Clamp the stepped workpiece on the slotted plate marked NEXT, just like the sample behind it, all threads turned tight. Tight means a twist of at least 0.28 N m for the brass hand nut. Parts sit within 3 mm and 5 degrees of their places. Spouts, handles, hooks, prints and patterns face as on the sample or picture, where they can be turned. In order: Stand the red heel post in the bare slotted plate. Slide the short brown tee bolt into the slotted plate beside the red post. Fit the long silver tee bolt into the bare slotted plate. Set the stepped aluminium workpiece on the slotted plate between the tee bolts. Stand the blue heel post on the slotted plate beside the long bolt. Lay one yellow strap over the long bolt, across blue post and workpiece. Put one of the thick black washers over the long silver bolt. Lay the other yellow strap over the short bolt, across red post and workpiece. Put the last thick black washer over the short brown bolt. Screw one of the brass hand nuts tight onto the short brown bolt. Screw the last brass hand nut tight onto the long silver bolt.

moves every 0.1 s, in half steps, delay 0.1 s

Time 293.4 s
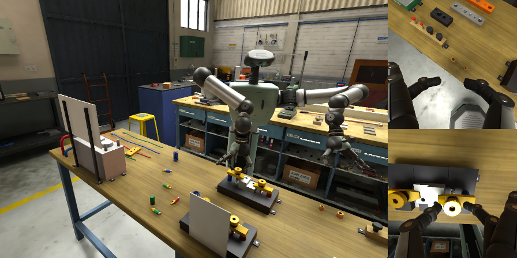C520 R558634466500600500410500544041t500470644i523602629m500529646r477603629e512527515 L666616442495582443400500509039t500530629i523399631m500472631r477397629e728545526

R499498503499492498500m500496500
R499498503500504500500t500504500m500496500
R499498503500544500500m500494499r500499501
R499498503499586498500t500513496i500498502m500479492r500495504
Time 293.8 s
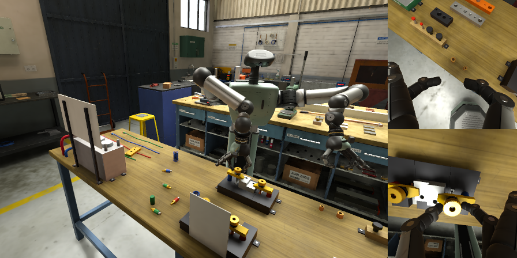C520 R558633466500600500410500544033t500473644i523602629m500525646r477603629e512527515 L666616442495582443400500509039t500530629i523399631m500472631r477397629e728545526

R496500502499606498500t500522492i500494505m500467485r500494505
R497500503499608498500t500523491i500493506m500467484r500494505
R497498503500610500500t500521492i500493505m500470487r500494505
R499498503500610500500t500519494i500494505m500472489r500494505e497520493
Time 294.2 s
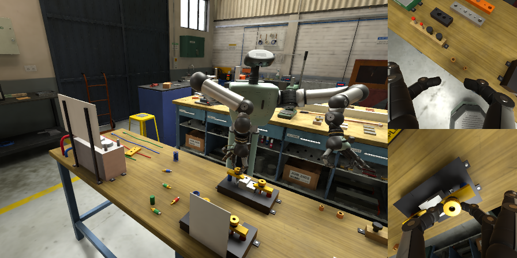C520 R558634466500600500468500595028t500475644i523597634m500522645r477597634e508533514 L666616442495582443400500509039t500530629i523399631m500472631r477397629e728545526

R499500503499610498500t500517494i500493505m500474490r500493505
R497500503499608498500t500516495i500493504m500476491r500493504e496516495
R496498502499610498500t500515495i500495503m500477492e503504497
R498500501500610500500t500514496i500495503m500479493r500494503
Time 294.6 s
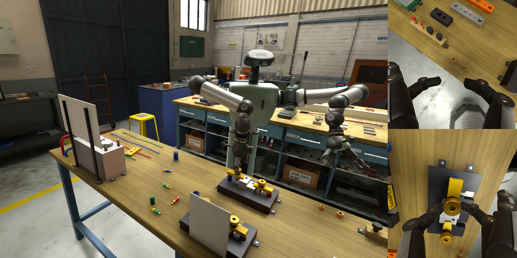C520 R558634466500600500549500587029t500476644i523588640m500522646r477588640e507537513 L666616442495582443400500509039t500530629i523399631m500472631r477397629e728545526

R499500503500608500500t500513496i500494503m500480493r500493504e506500498
R499500503499608498500t500512496r500493504e504498498
R498500501497608499500m500481494r500494503e504494500
R496500502499608498500i500496502m500482494
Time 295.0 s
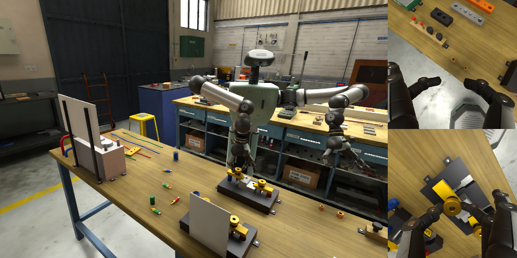C520 R559634466500600500597500523029t500476644i523582643m500522646r477581644e507537513 L666616442495582443400500509039t500530629i523399631m500472631r477397629e728545526

R497500503499610498500i500496502e503506497
R497500503500610500500t500511497r500498500e506498498
R497500503500610500500e506500498
R497500503499610498500e504502498
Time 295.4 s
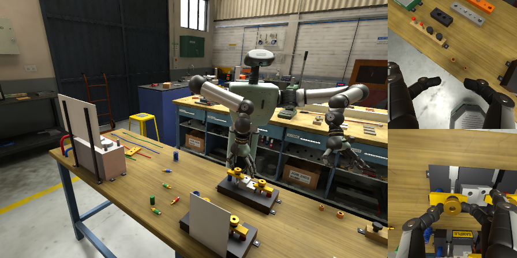C520 R559634466500600500582500443029t500476644i523578645m500523646r477577645e507537513 L666616442495582443400500509039t500530629i523399631m500472631r477397629e728545526

R497500503499608498500
R497500503499608498500m500483495e498512496
R497500503499608498500e504498498
R497500503499602498500
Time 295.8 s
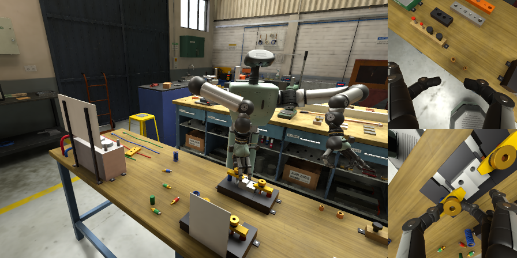C520 R559634466500600500513500401029t500476644i523578645m500523646r477577645e506538513 L666616442495582443400500509039t500530629i523399631m500472631r477397629e728545526

R497500503500562500500t500510497m500483495
R497500503500522500500t500509497m500484495
Rm500485495
Rt500508498
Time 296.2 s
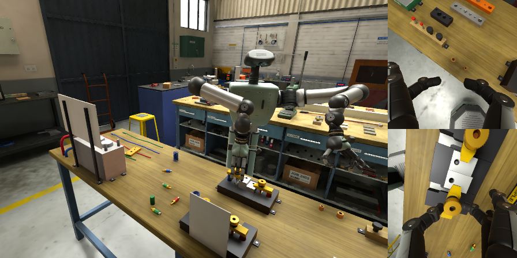C520 R559634466500600500474500403029t500476644i523578645m500523646r477577645e506539513 L666616442495582443400500509039t500530629i523399631m500472631r477397629e728545526

R496500502500498500500t500506498m500489497
R496500502500496500500t500502499m500496499
R497500503500496500500t500500499m500501500
R497500503500496500500t500499500
R498500501500488500500m500501500
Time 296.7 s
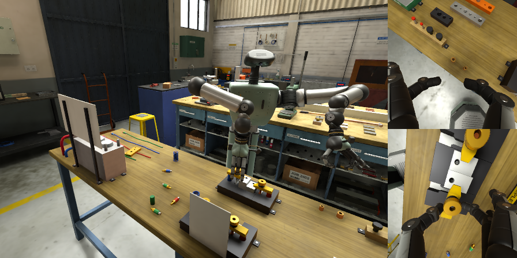C520 R558634466500600500476500403031t500475644i523578645m500524646r477577645e506539513 L666616442495582443400500509039t500530629i523399631m500472631r477397629e728545526

R500498500500450500500t500499500e509486501
R501496502500412500500t500497500i500505498m500503500r500505498
R500496504500396500500t500495500m500505500
R499498503498392501500m500504500e512478504
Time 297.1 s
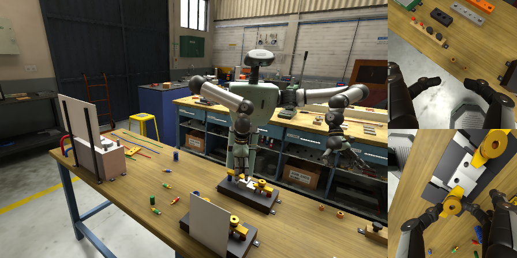C520 R558634466500600500512500401035t500473644i523579645m500526647r477578644e507536513 L666616442495582443400500509039t500530629i523399631m500472631r477397629e728545526

R498498501498394501500i500510494m500502500r500511494
R499498503501392502500t500499501i500514490r500513492e519476503
R499500503501392502500i500515490r500513492
R500498500501394502500i500512491r500510493
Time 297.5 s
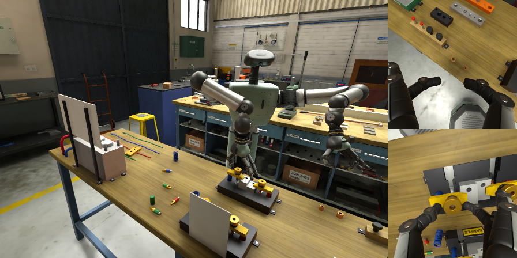C520 R558634466500600500581500441042t500469644i523589639m500529647r477589639e510531514 L666616442495582443400500509039t500530629i523399631m500472631r477397629e728545526

R498498501500392500500r500508494
R497498503500392500500i500504497r500506495
R497500503501394502500i500502498e508496499
R499498503501392502500i500501499r500503498e503504497
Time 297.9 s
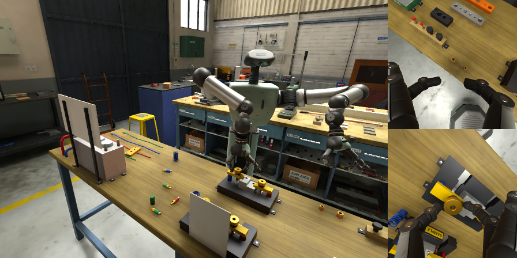C520 R558634466500600500598500519042t500469645i523601630m500529647r477600631e512527515 L666616442495582443400500509039t500530629i523399631m500472631r477397629e728545526

R499500503501392502500i500501499e498508496
R498498501498394501500i500503497
R498498501500392500500e502502499
R499498503501392502500e503504497
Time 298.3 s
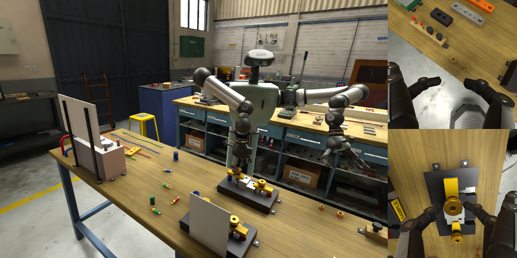C520 R558634466500600500554500584042t500469645i523600631m500529647r477603629e512527515 L666616442495582443400500509039t500530629i523399631m500472631r477397629e728545526

R499500503501392502500e503504497
R499498503500392500500e504500498
R499498503500392500500e498508496
R499498503499392503500
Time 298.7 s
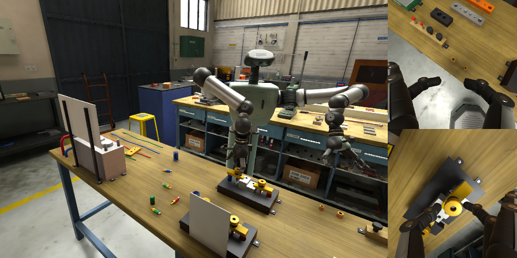C520 R559634466500600500474500597042t500469645i523600631m500529647r477603629e512527515 L666616442495582443400500509039t500530629i523399631m500472631r477397629e728545526

R499500503499392503500e503504497
R499498503500400500500t500502500i500502498m500498500
R497498503500438500500t500505500m500495500
R499498503500474500500t500505500
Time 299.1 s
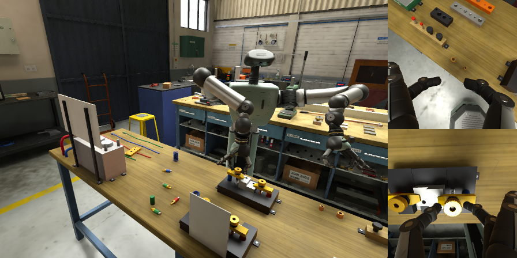C520 R559634466500600500413500549042t500469645i523600631m500529647r477603629e512527515 L666616442495582443400500509039t500530629i523399631m500472631r477397629e728545526

R499500503500492500500t500505500m500495500
R499500503500504500500t500508498i500502498m500489497r500499501
R497498503500544500500t500515495i500499501m500478492r500496504
R497498503499588498500t500517494i500496504m500475490r500492506
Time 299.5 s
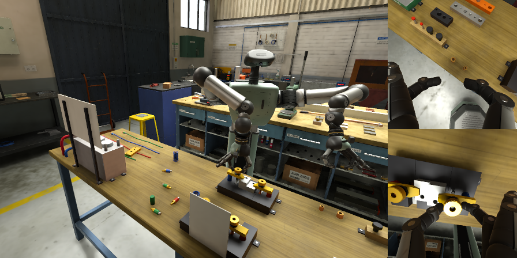C520 R559634466500600500408500539032t500474645i523599632m500524646r477603629e513526515 L666616442495582443400500509039t500530629i523399631m500472631r477397629e728545526

R497498503499606498500t500515495i500494505m500479492r500493506
R499498503499610498500t500514496i500493505m500480493r500494505
R498498501499610498500t500513496i500494504m500481494r500493505
R499498503499608498500t500512496i500495503m500482494e495522493
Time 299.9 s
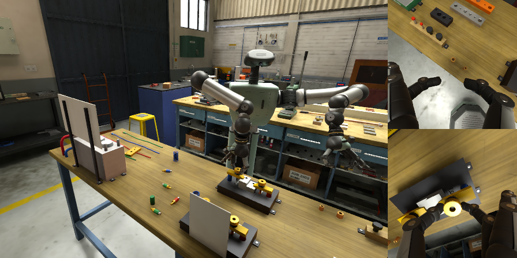C520 R558634466500600500458500591029t500476645i523593637m500523646r477595635e509532514 L666616442495582443400500509039t500530629i523399631m500472631r477397629e728545526

R499498503499608498500t500511497i500495503m500483495r500496503
R499498503499610498500i500494503m500484495r500495503
R499500503500612500500t500510497i500494503e502508495
R498498501500610500500i500495503m500485495r500498501e506500498
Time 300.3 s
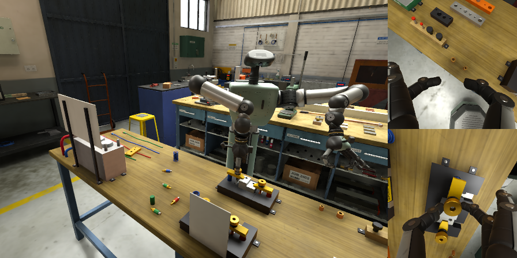C520 R559634466500600500539500592030t500476645i523586641m500523646r477589640e506537513 L666616442495582443400500509039t500530629i523399631m500472631r477397629e728545526

R499498503499608498500i500495503m500486496r500498501e504500498
R496500502499610498500t500509497r500497501e502500499
R496500502499608498500i500498501
R499498503499608498500r500497501e504500498
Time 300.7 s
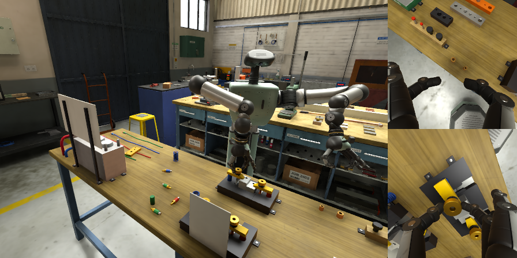C520 R559634466500600500595500532030t500476645i523580644m500523646r477584642e507537513 L666616442495582443400500509039t500530629i523399631m500472631r477397629e728545526

R497500503500610500500r500496502
R499500503500610500500r500495502e506500498
R498498501499610498500e504500498
R499498503499608498500e504494500
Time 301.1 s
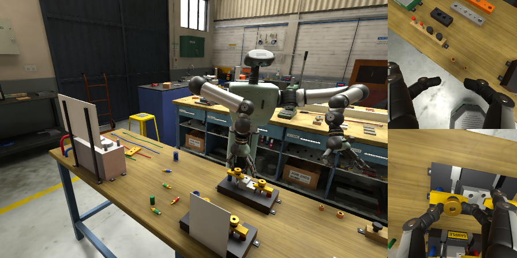C520 R559634466500600500588500452030t500476645i523580645m500523646r477580644e507537513 L666616442495582443400500509039t500530629i523399631m500472631r477397629e728545526

R497500503499608498500
R497500503500608500500e498516494
R496500502500610500500
R496498502499602498500e504500498
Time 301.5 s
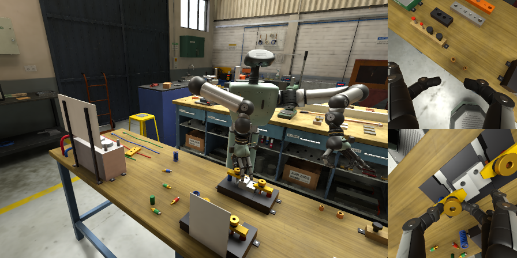C520 R559634466500600500524500403030t500476644i523580645m500523646r477577645e506538513 L666616442495582443400500509039t500530629i523399631m500472631r477397629e728545526

R497498503499564498500
hold
R497500503500504500500
hold
